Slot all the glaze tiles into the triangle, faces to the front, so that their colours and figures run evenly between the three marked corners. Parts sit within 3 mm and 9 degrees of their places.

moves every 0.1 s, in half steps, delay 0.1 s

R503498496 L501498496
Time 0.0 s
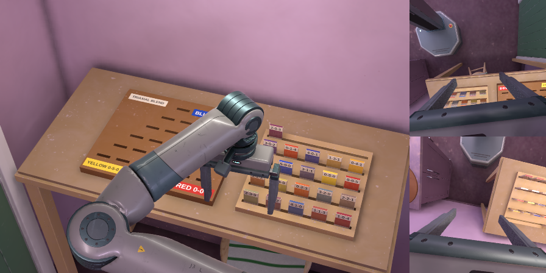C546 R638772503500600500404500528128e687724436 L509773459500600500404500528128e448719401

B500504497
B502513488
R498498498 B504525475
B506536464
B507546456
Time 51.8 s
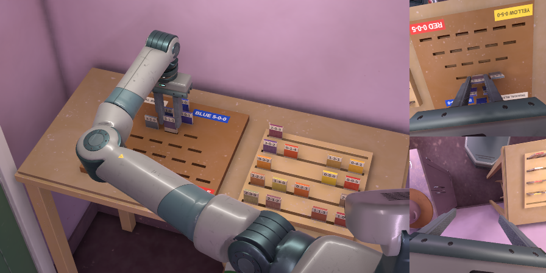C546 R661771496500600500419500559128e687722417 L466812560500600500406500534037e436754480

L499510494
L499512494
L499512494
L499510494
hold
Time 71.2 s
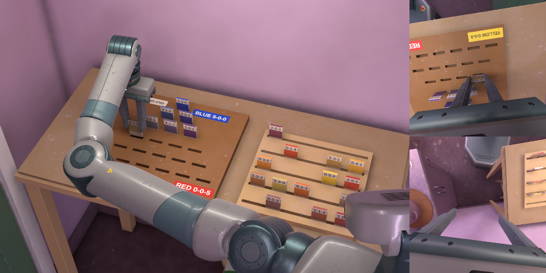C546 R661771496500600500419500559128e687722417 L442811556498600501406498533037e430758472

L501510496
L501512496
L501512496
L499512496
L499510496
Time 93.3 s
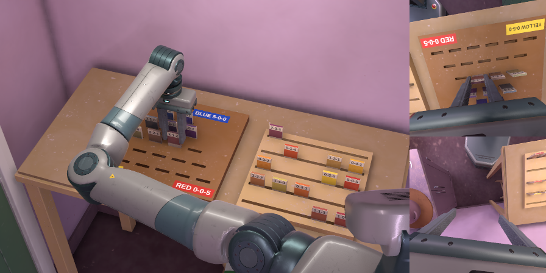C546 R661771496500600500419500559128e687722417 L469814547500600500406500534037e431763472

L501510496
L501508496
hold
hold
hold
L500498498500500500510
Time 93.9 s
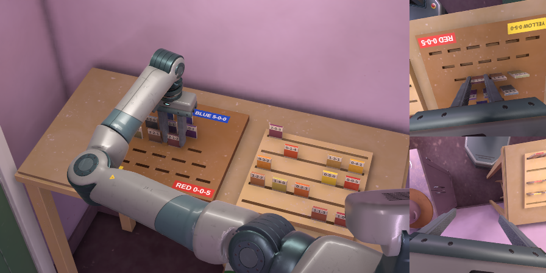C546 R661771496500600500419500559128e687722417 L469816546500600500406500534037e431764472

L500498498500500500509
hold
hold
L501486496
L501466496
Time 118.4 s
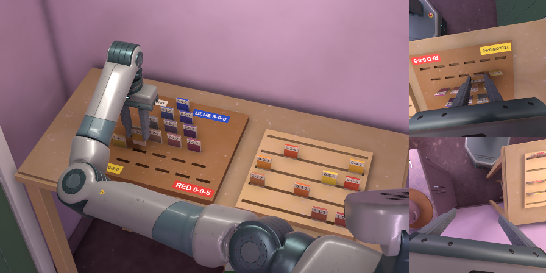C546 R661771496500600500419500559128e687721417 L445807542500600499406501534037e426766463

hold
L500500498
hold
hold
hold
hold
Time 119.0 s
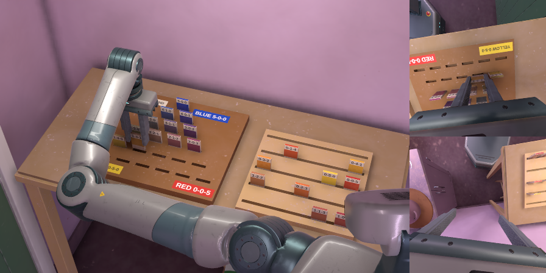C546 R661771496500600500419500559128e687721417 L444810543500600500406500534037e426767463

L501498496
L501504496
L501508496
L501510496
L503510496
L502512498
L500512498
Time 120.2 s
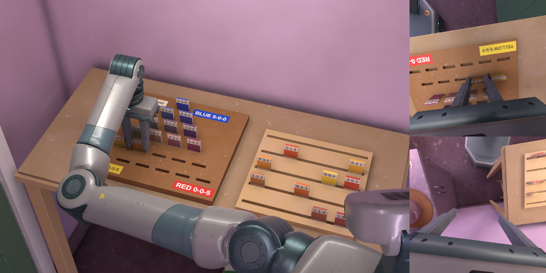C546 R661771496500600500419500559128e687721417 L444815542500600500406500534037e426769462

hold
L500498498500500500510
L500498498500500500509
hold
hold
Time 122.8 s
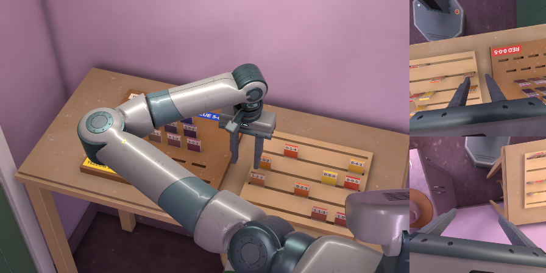C546 R661771496500600500419500559128e686721417 L520803512499600500406499534046e441739486

L520514489
hold
hold
hold
hold
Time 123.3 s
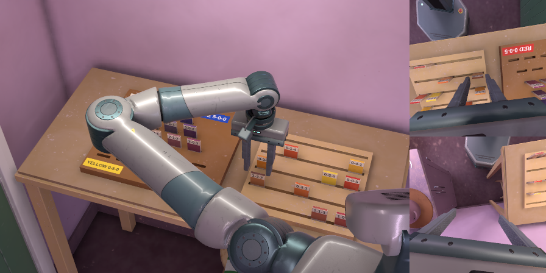C546 R661771496500600500419500559128e686721417 L523806510500600500406500534046e442739487

hold
L500518498
L500540498
L500552498
L500550498
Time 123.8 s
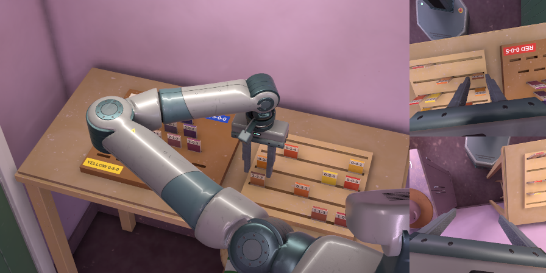C546 R661771496500600500419500559128e687721417 L524811510500600500406500534046e442740487

L500532498
hold
hold
L501498496502502500483
hold
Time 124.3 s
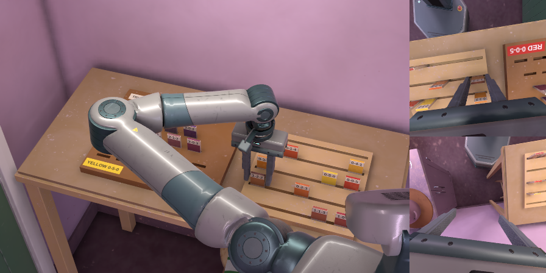C546 R661771496500600500419500559128e687721417 L524816510500600500406500534046e442740487

L500498498500500500500
L500498498
L500494498500500500491
L500476498
L500450498
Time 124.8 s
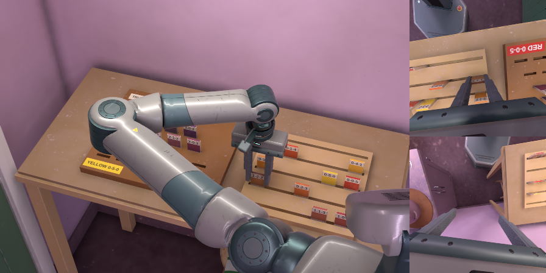C546 R661771496500600500419500559128e687721417 L524815511500600500406500534037e442740487

L494420499
L483404504
L455414516
L425434528
L399462540
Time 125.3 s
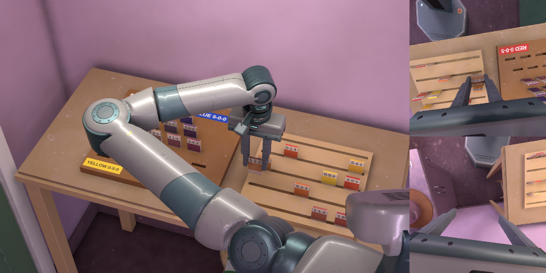C546 R661771496500600500419500559128e687721417 L519799513500600500406500534037e438742483

L385482544
L378494547
L378498547
L378500547
L378500547e481538465
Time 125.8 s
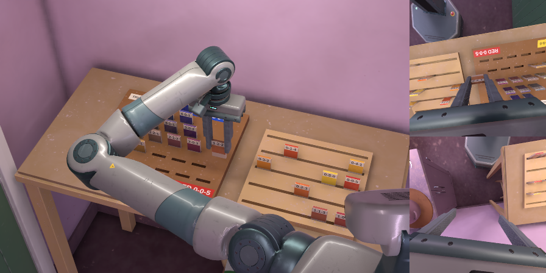C546 R661771496500600500419500559128e687721417 L494796523501600500406501534037e431760473

L376500547e480514467
L376502549e482500471
L380510548e485502476
L389526543e490506482
L417546533
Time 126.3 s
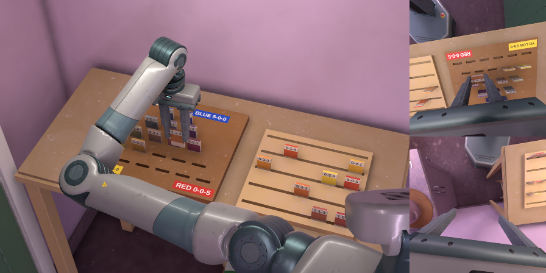C546 R661771496500600500419500559128e687722417 L465798535501600499406501534037e427763466

L447562521
L475560508
L490546503
L498526500
hold
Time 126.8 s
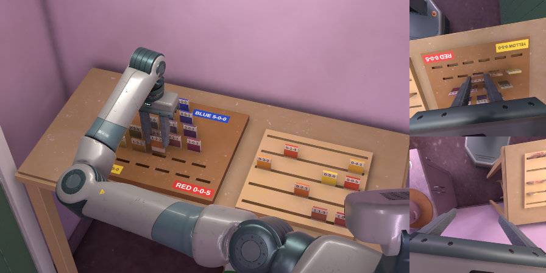C546 R661771496500600500419500559128e687721417 L458809538500600500406500534037e426766463

hold
hold
hold
L501502496
L501506496
L501510496
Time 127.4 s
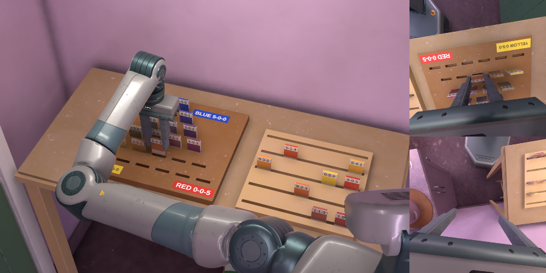C546 R661771496500600500419500559128e687721417 L458811538500600500406500534037e426767462

L501510496
L501510496
L501510496
L500510498
L500512498
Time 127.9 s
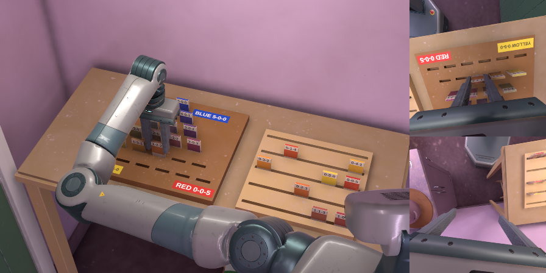C546 R661771496500600500419500559128e687721417 L458813538500600500406500534037e426767462

L500512498
L501510496
hold
hold
L500500498500500500510
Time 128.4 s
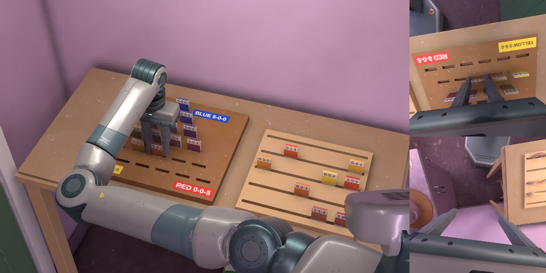C546 R661771496500600500419500559128e687721417 L458815538500600500406500534037e425768461

L500500498500500500509
hold
hold
L499494496
L499474496
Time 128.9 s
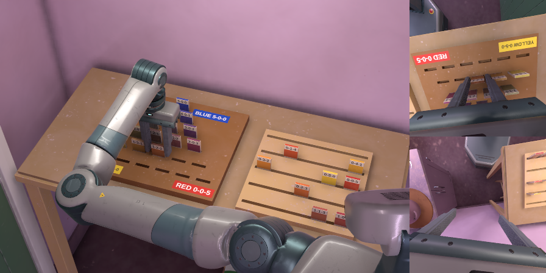C546 R661771496500600500419500559128e687721417 L458816538500600500406500534046e425768461

L503452496
L516434490
L533430480e504476517
L564446463
L592466447
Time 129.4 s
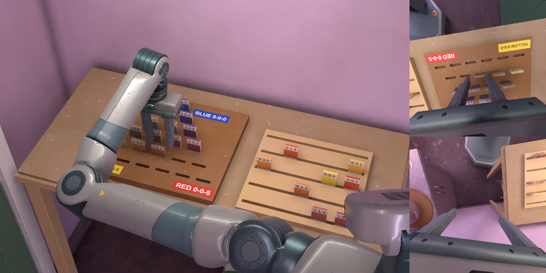C546 R661771496500600500419500559128e687722417 L463804535500600501406499534046e426765464

L612482435
L619492430
L621496428498500498500
L623498429e514462532
L623498429
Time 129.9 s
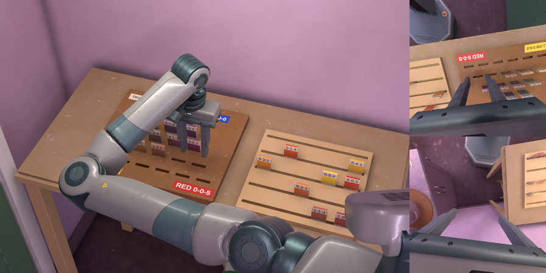C546 R661771496500600500419500559128e687721417 L489802521499600501406499534046e428762468

L623498429
L623500429
L623498429
L623498429
L623498429
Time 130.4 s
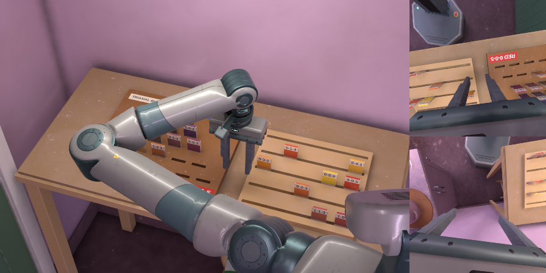C546 R661771496500600500419500559128e687721417 L518802505499600501406499534046e436746481

L623498429e587400581
L625498429e602394581
L626500427e622384578
L623500429e639384572
L619500432
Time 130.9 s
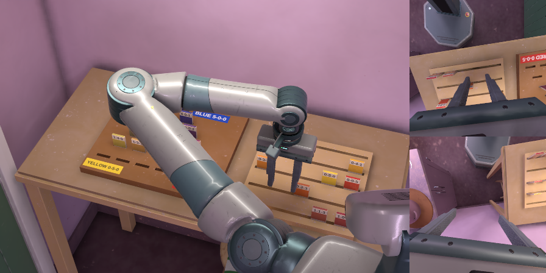C546 R661771496500600500419500559128e686721417 L543802491499600501406499534046e460721498

L610506435e650406550
L584514449e623430532
L555520467
L529516484
L511508492
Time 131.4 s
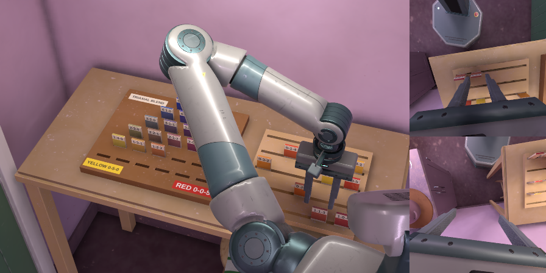C546 R661771496500600500419500559128e686721417 L559805482499600500406499534046e484707506

hold
hold
hold
hold
hold
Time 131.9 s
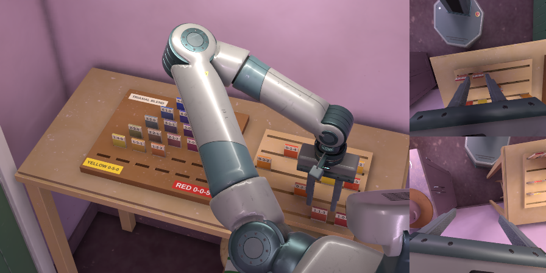C546 R661771496500600500419500559128e686721417 L560806482500600500406500534046e485707506

hold
L500498500
hold
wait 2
L500520498e511498506
L500540498e525496508
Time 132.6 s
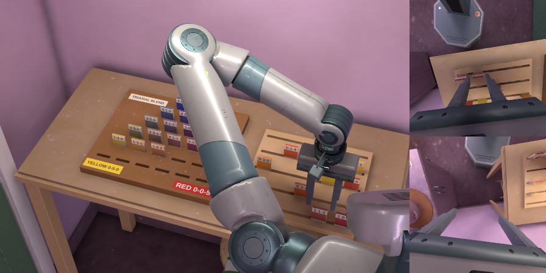C546 R661771496500600500419500559128e686721417 L560807482500600500406500534046e485707506

L499554496e531504512
L501550496e528514514
L500534498
hold
L500502498
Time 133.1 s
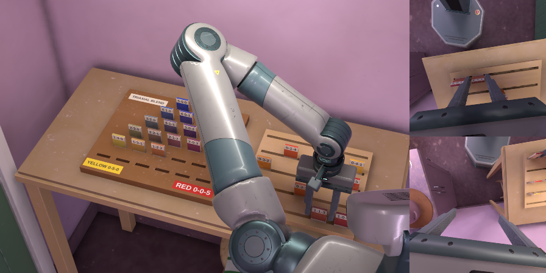C546 R661771496500600500419500559128e686721417 L560816482500600500406500534046e489709508

L501498496500500500483
hold
hold
hold
L500494498
L500472498500500500491
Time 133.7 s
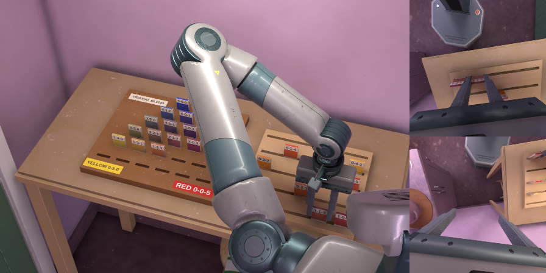C546 R661771496500600500419500559128e686721417 L560816482500600500406500534037e489708508

L498446498
L492418501
L480404509e440470465
L450414525e403500460
L419438543e375538456
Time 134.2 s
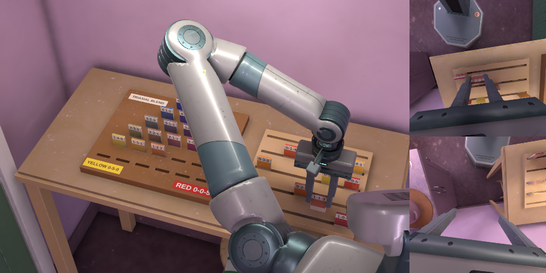C546 R661771496500600500419500559128e686721417 L556800484500600500406501534037e478703501

L397466558e357570451
L384486564e362598448
L381496568502498502500e370614445
L380500566e387630443
L379500568
